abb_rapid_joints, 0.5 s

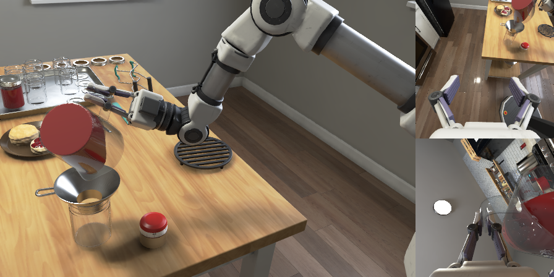R joints 119 12 96 -34 89 138, 748 -239 1249, 85 39 35, -2 69 -72, 9. L joints 165 35 124 44 -12 78, 545 268 1256, 58 -51 -64, -66 -75 0, 96. Torso joints 785. Camera 365 409 1596, 18 -84 -51, -96 -26 8
T_ROB_R: MoveAbsJ [119.3,11.6,96.0,-34.3,89.0,137.8], vmax, fine, tool0;
T_ROB_R: g_MoveTo 8.7;
T_ROB_L: MoveAbsJ [165.2,35.2,124.2,44.3,-12.3,77.8], vmax, fine, tool0;
T_ROB_L: g_MoveTo 96.0;
Set_torso [785.0];

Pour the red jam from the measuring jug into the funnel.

T_ROB_R: MoveAbsJ [119.1,11.5,95.9,-33.7,89.4,139.0], vmax, fine, tool0;
T_ROB_R: g_MoveTo 0.0;
T_ROB_L: MoveAbsJ [165.3,35.4,124.3,44.1,-12.2,77.9], vmax, fine, tool0;
